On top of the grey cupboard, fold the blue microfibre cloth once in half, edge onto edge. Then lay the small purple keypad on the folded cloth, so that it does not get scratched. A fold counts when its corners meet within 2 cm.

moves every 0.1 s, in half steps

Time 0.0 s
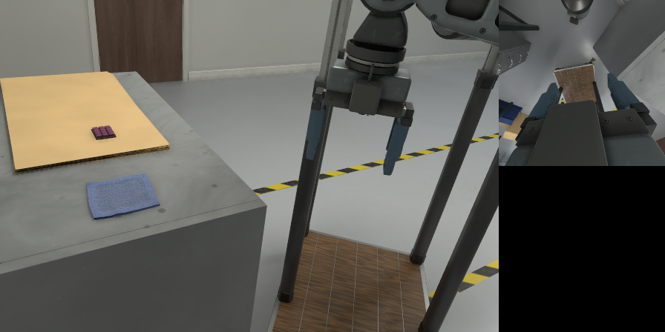C529 R539566368500600500404500527094e626519347

R499498502500500500460
R487502506500504500460
R466508512501512503460
R440516520501522503460
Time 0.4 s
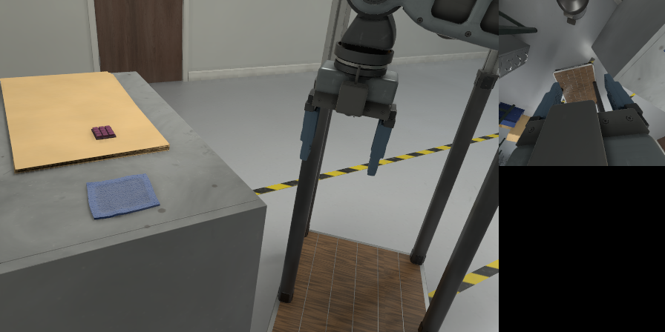C529 R534568369499600501405499532078e623520347

R419524525503530503460
R407530529503536503460e409520494
R405530530502538505460e407520499
R403530530502536505500e408524504
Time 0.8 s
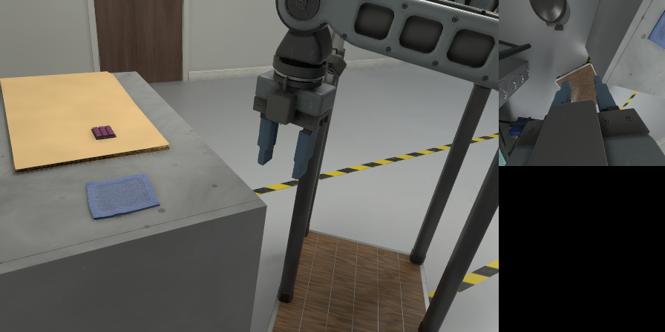C529 R514574375497600504417495556042e604525345

R403530530504536506500e413524508
R403530530504538506500e413520512
R403530530502538507500e411520518
R405530530502536507500e412518522
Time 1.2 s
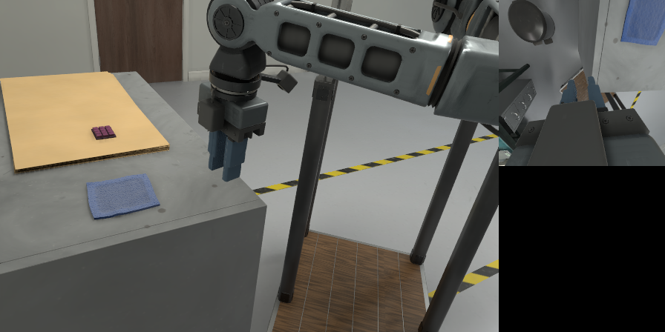C529 R493582381495600508436491576024e584529348

R410528528502534505500e419518525
R424522522502528505500e430514524
R445514517502520505500
R470506508501512503500
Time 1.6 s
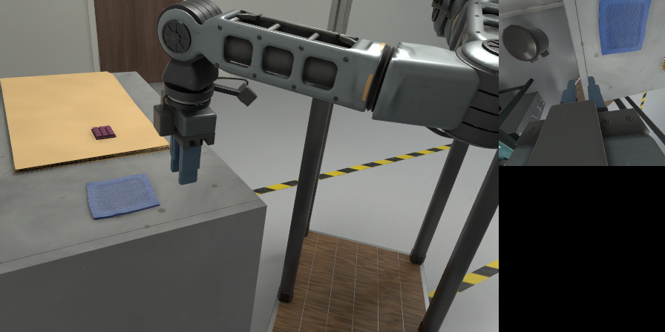C529 R479587386494599511451488587024e569532353

R488500504
hold
hold
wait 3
R504494501
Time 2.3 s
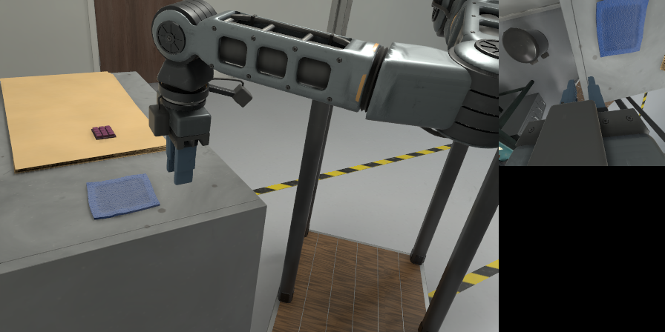C529 R478587386495599511452488587024e568533354

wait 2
R501496503
hold
R499498504
R480508508
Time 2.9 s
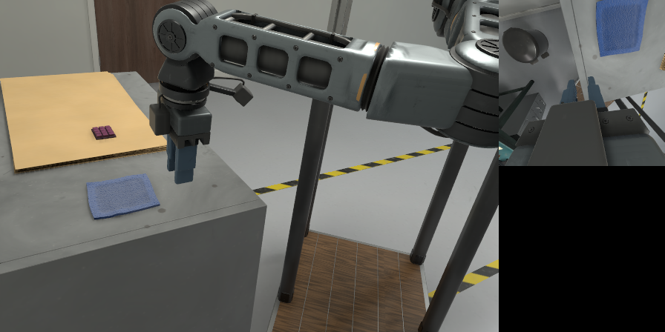C529 R478587386494599511452488587024e568532354

R459520513
R436534520
R422544524499500502500e429516541
R422552524e432518544
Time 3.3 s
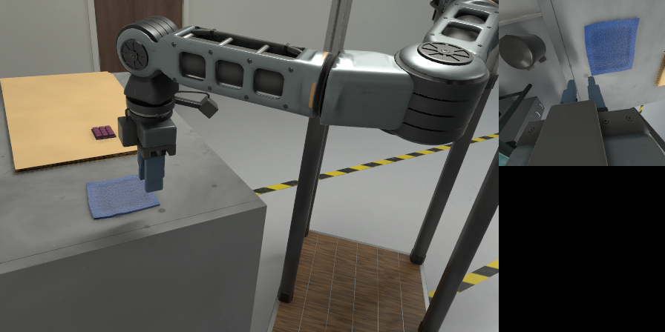C529 R463596390494599511452488587024e556536360

R431552521e441520543
R450546516
R469534510
R485516506
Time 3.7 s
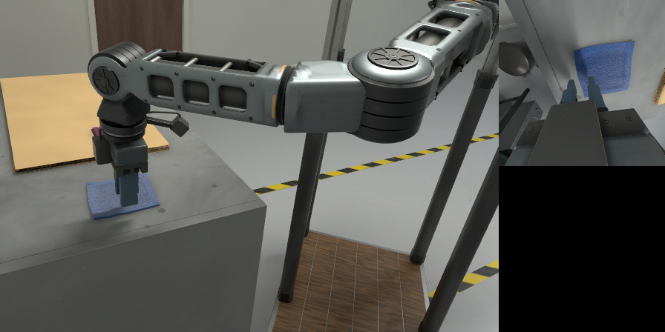C529 R454605393495599511452488587024e546540368

hold
R502496501
hold
R502500501
R507512498500496500500
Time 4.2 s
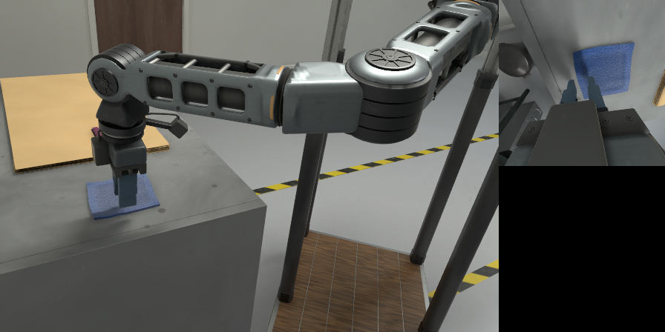C529 R454606393494599511452488587024e545540368

R510526497500494500500
R509530499
R504524501
R502514501
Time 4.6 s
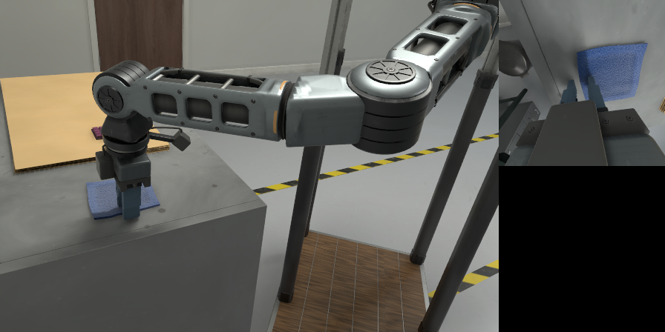C529 R455612392494599511450488586024e547544368

R502508501
hold
hold
hold
R504504501499500502476
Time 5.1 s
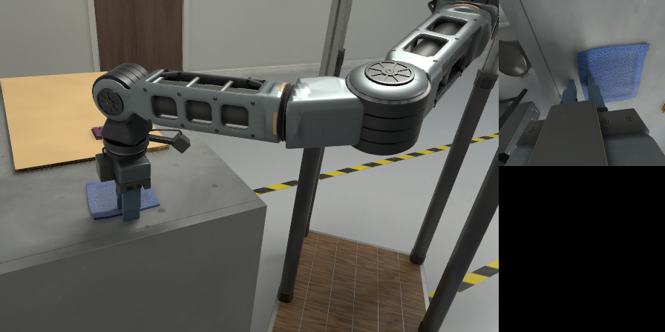C529 R455612392494599510450488586024e546544369

hold
hold
hold
hold
hold
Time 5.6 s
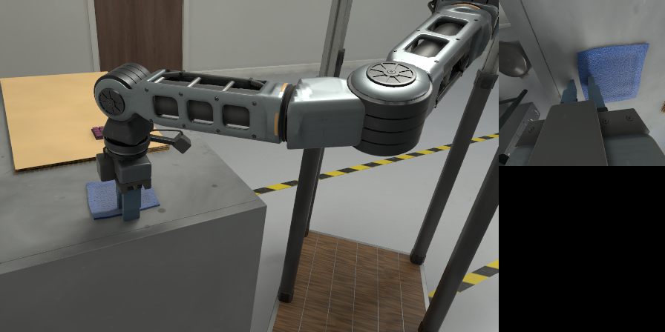C529 R455612392493599510450488586022e547545368

hold
R500504506
hold
hold
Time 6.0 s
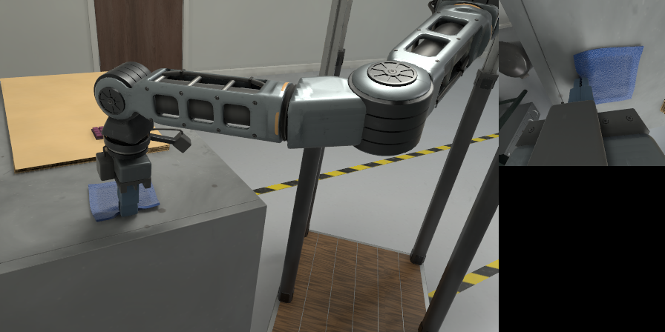C529 R455612392493599510450487586003e547544368

R502500505499500497500
R501486509495500496500
R497474514491500495500
R496466518488500492500
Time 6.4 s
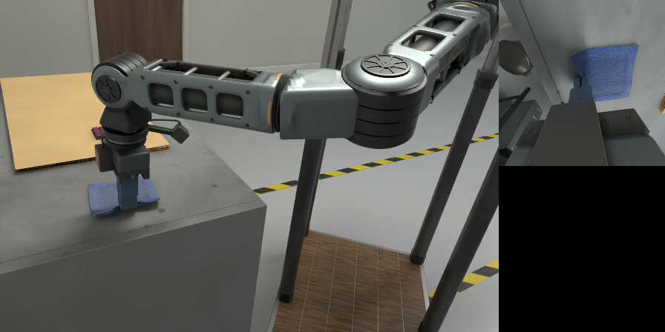C529 R454608394496600506450493586002e545542369

R493468519482500490500
R490472524479500488500
R486476527477500488500
R485482531474500484500
